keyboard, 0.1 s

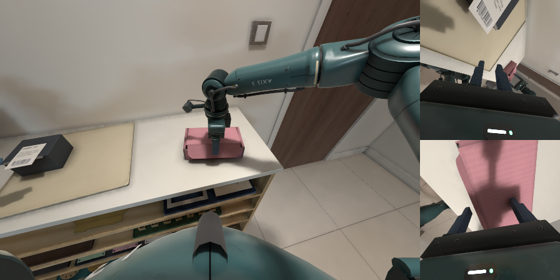R 17 355 376, 0 100 9, -3 -9 100, 86. L -526 289 210, 51 69 51, 43 -72 55, 26. Base. Head 0 43. Camera 433, 0 68 73, 100 0 0

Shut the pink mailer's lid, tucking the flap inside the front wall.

R> f1 x1 L> a23 r1 s2 i5 q3 l3
